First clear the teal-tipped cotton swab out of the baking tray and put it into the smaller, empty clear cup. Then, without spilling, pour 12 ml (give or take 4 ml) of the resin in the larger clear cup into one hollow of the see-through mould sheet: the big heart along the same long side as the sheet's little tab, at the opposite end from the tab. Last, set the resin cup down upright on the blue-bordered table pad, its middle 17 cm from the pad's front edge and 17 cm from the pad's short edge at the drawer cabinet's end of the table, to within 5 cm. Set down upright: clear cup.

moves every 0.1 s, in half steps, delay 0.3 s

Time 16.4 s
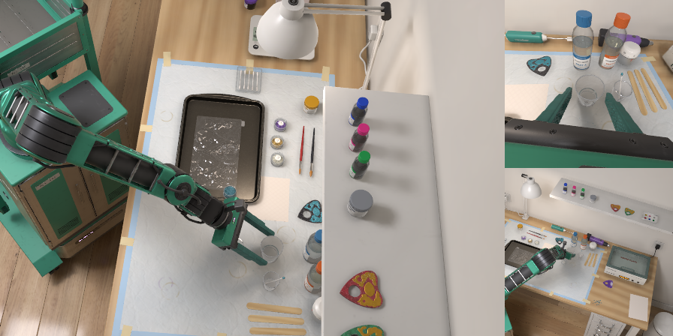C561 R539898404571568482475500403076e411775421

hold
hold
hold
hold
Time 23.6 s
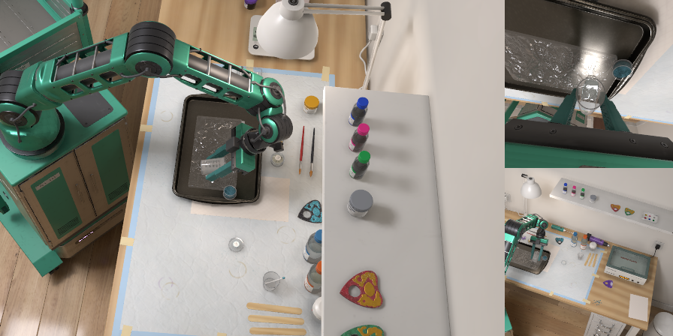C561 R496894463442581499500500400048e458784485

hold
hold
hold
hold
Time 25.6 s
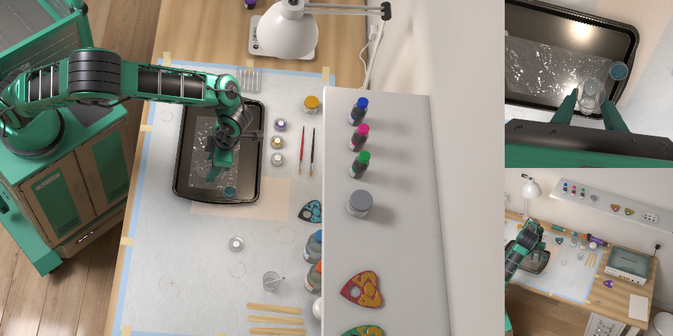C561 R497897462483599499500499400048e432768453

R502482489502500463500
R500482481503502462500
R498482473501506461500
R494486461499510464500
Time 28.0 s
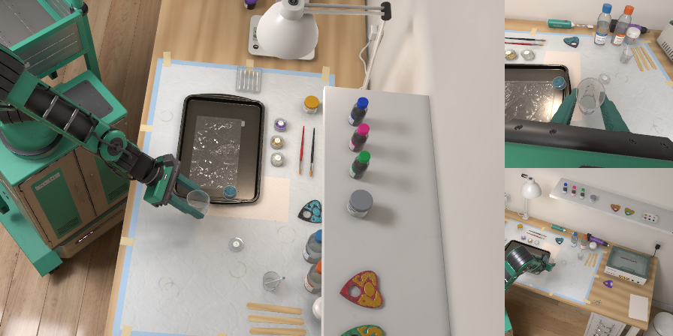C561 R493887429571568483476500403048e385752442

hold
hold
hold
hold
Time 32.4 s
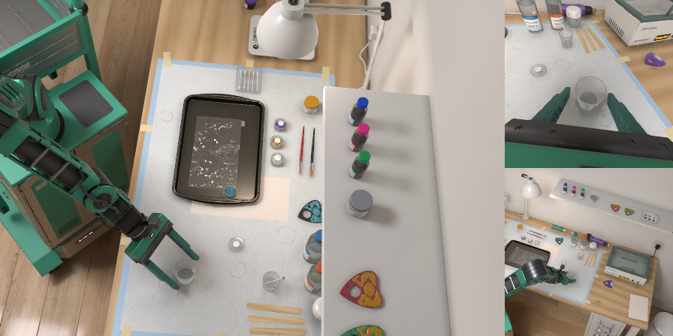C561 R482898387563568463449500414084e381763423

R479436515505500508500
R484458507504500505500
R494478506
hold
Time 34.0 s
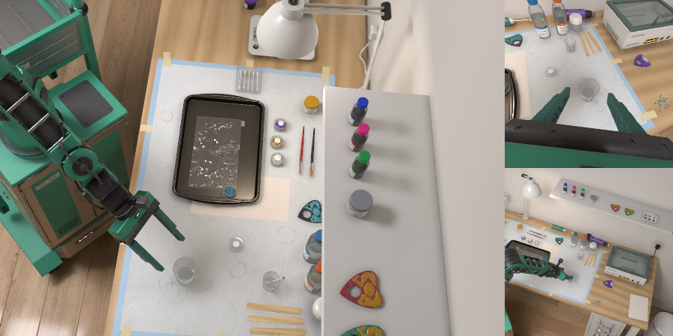C561 R474879392558574466449500414084e373746451

hold
hold
hold
hold
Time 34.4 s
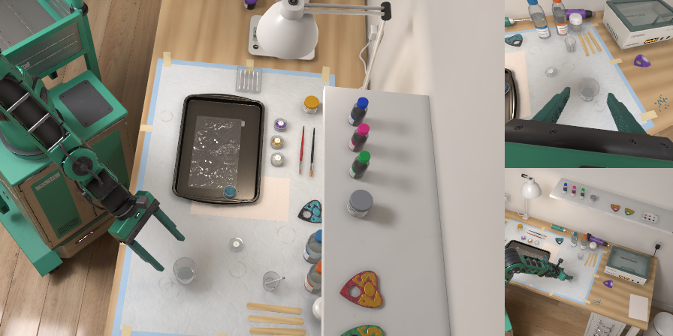C561 R474879392558574466449500414084e373746451

hold
hold
hold
hold
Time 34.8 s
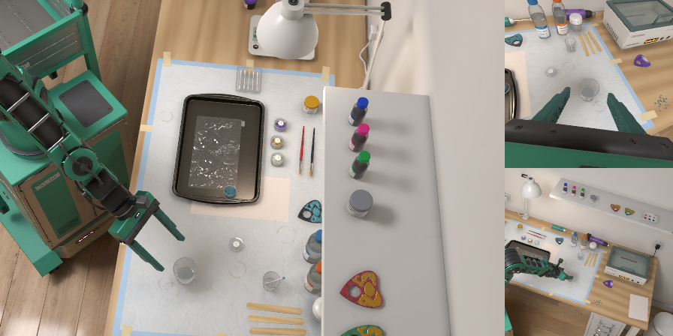C561 R474879392558574466449500414084e373746451

hold
hold
hold
hold
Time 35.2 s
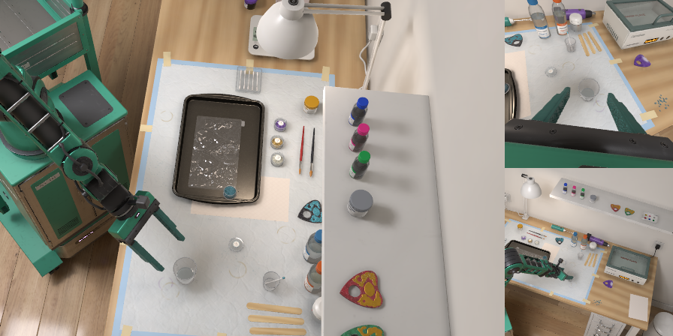C561 R474879392558574466449500414084e373746451

hold
hold
hold
hold
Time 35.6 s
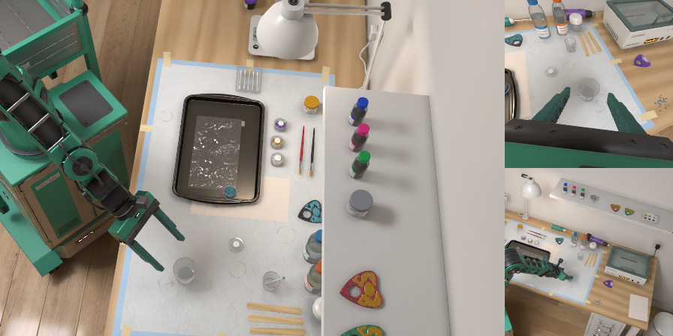C561 R474879392558574466449500414084e373746451

hold
hold
hold
hold
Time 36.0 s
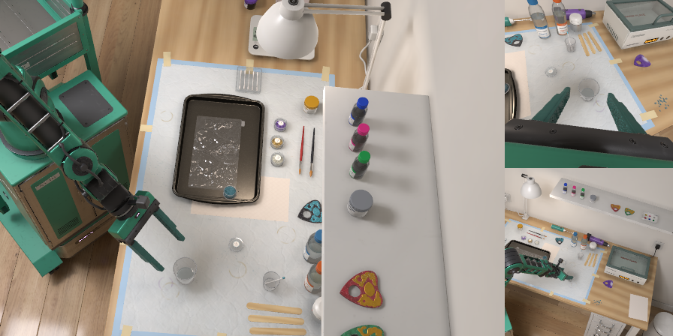C561 R474879392558574466449500414084e373746451

hold
hold
hold
hold
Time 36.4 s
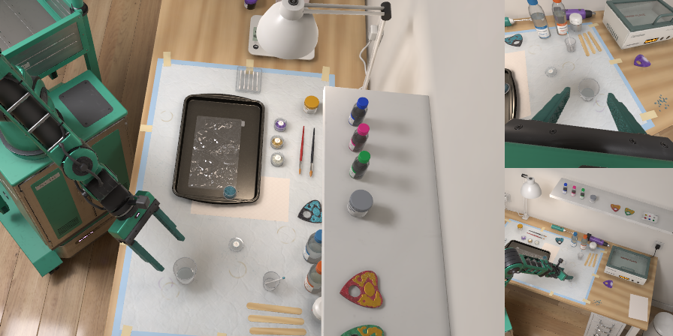C561 R474879392558574466449500414084e373746451

hold
hold
hold
hold
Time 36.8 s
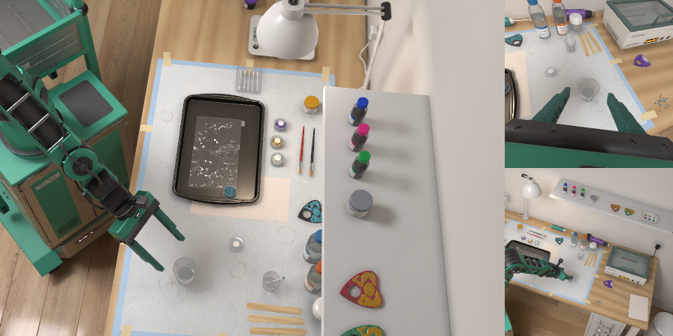C561 R474879392558574466449500414084e373746451

hold
hold
hold
hold
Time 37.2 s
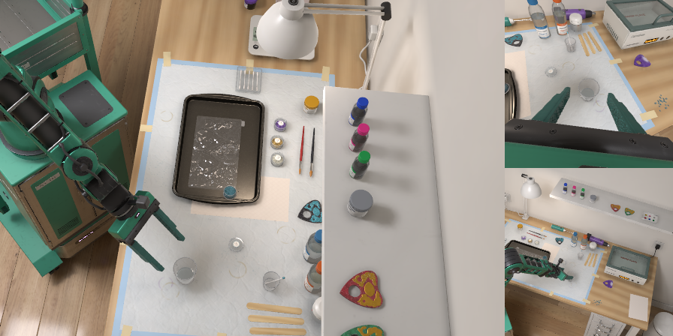C561 R474879392558574466449500414084e373746451

hold
hold
hold
hold
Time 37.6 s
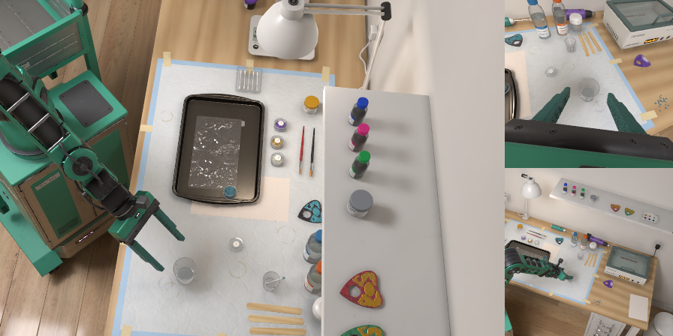C561 R474879392558574466449500414084e373746451

hold
hold
hold
hold
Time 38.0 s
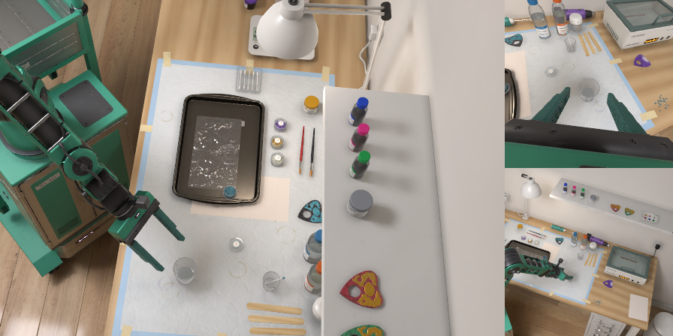C561 R474879392558574466449500414084e373746451

hold
hold
hold
hold
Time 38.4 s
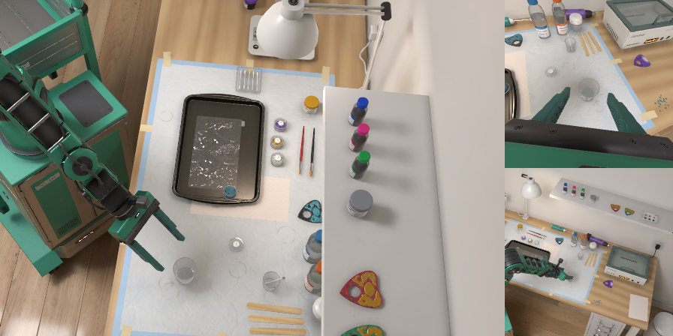C561 R474879392558574466449500414084e373746451

hold
hold
hold
hold
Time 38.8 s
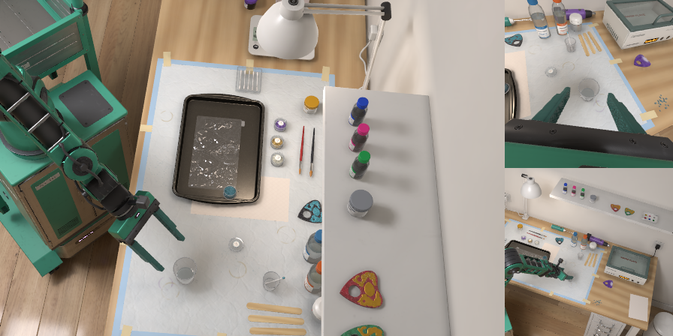C561 R474879392558574466449500414084e373746451

hold
hold
hold
hold
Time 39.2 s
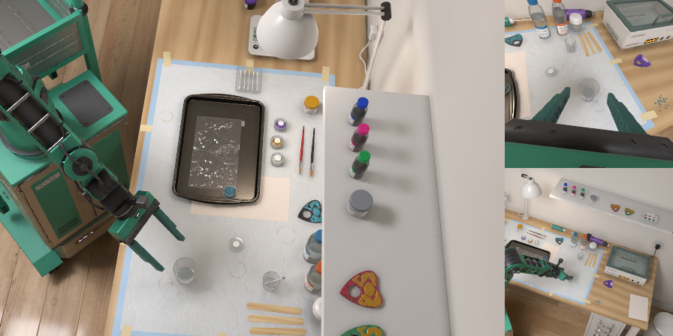C561 R474879392558574466449500414084e373746451

hold
hold
hold
hold
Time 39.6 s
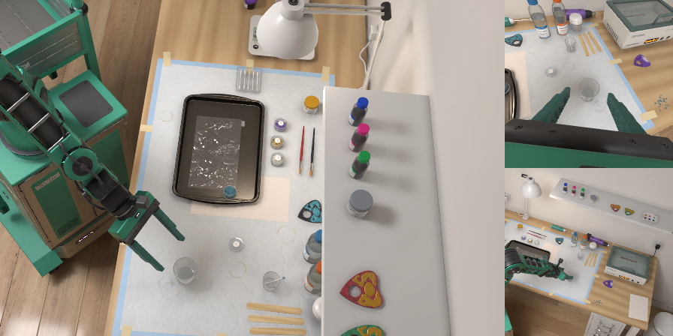C561 R474879392558574466449500414084e373746451

hold
hold
hold
hold
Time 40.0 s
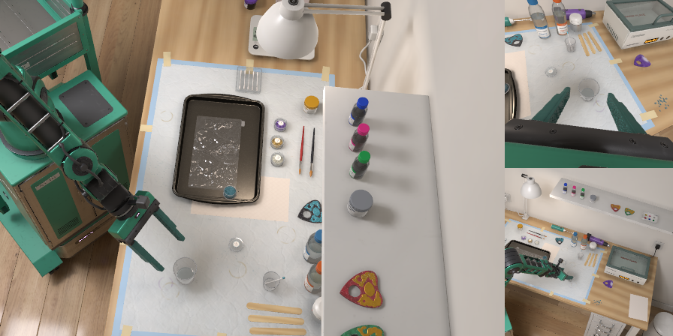C561 R474879392558574466449500414084e373746451

hold
hold
hold
hold
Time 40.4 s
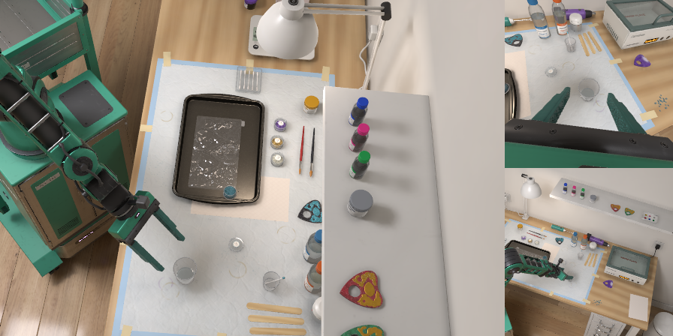C561 R474879392558574466449500414084e373746451

hold
hold
hold
hold
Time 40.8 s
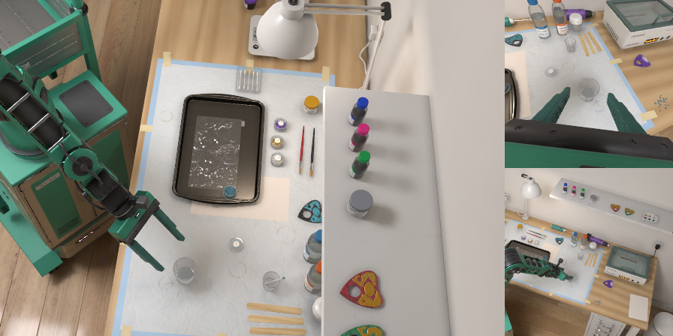C561 R474879392558574466449500414084e373746451

hold
hold
hold
hold
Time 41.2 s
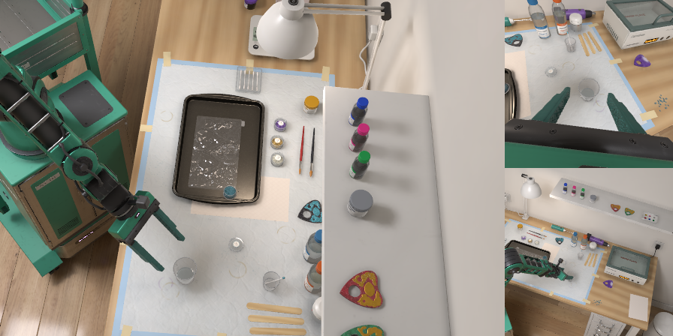C561 R474879392558574466449500414084e373746451

hold
hold
hold
hold
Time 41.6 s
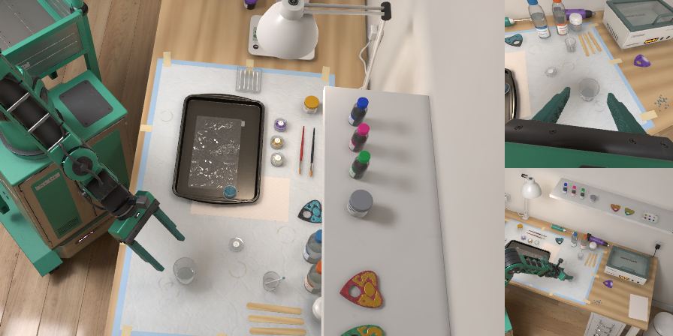C561 R474879392558574466449500414084e373746451

hold
hold
hold
hold
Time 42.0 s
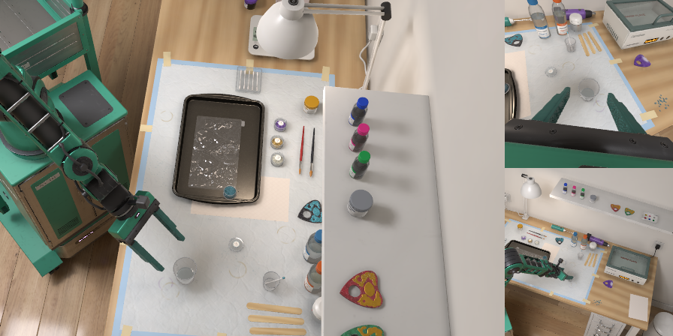C561 R474879392558574466449500414084e373746451

hold
hold
hold
hold
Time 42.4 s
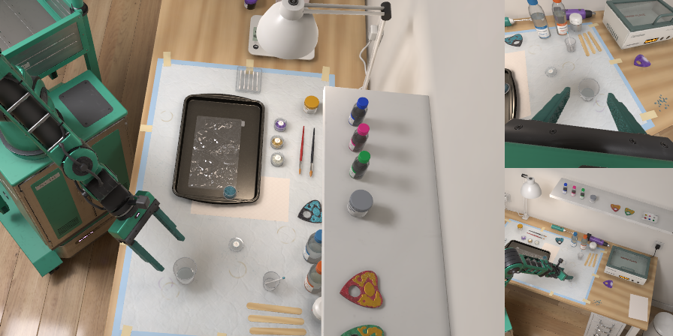C561 R474879392558574466449500414084e373746451

hold
hold
hold
hold
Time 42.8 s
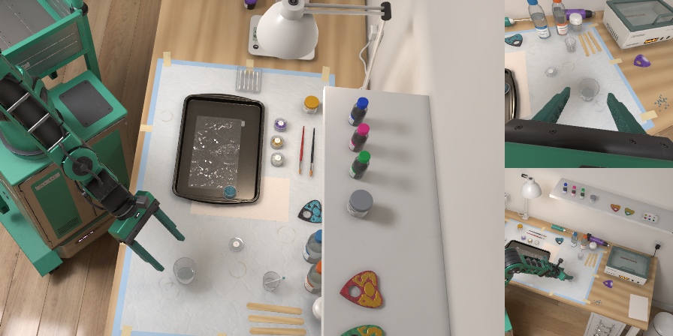C561 R474879392558574466449500414084e373746451

hold
hold
hold
hold
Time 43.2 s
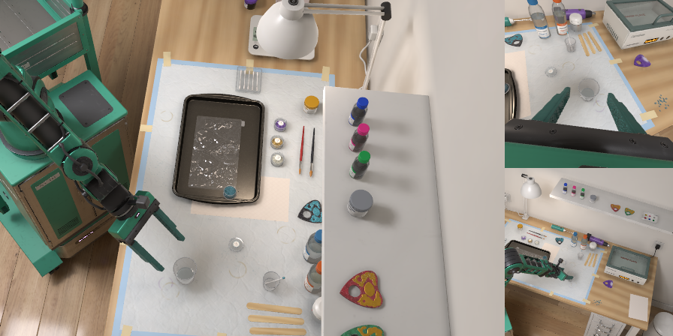C561 R474879392558574466449500414084e373746451

hold
hold
hold
hold
